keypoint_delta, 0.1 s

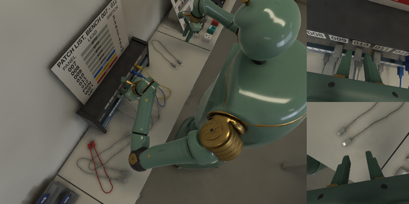R 177 823 785, -23 97 -8, -29 1 96, 33. L -161 822 437, -63 71 33, 47 1 88, 25. Base. Camera 998, -2 91 41, 100 2 0

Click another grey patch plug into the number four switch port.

R501506501499499496492499494 L500500500500500500500500500 B500500500
